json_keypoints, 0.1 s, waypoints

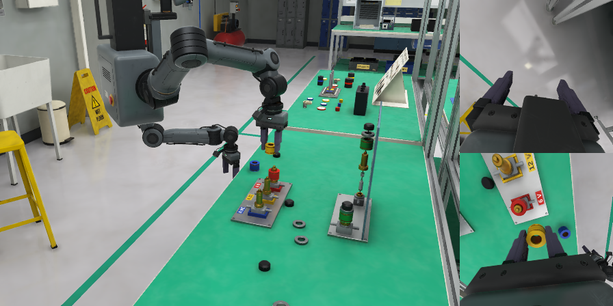R 325 -514 935, 0 1 -100, -59 81 0, 36. L 461 41 564, 0 0 -100, 0 -100 0, 94. Base. Camera -407 -1630 1468, 42 82 -39, 89 -46 0
{"right": {"points": [324.1, -514.2, 1055.0, 341.2, -536.2, 935.0, 307.9, -490.9, 935.1]}, "left": {"points": [461.3, 40.9, 684.1, 461.2, -16.3, 564.1, 461.2, 97.7, 564.0]}, "base": [0.0, 0.0, 0.000]}

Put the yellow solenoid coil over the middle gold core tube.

{"right": {"points": [269.4, -591.6, 1054.7, 282.7, -609.6, 934.7, 256.2, -573.4, 934.7]}, "left": {"points": [461.5, 41.0, 684.4, 461.5, -16.0, 564.4, 461.5, 98.0, 564.4]}, "base": [0.4, 0.4, 0.000]}
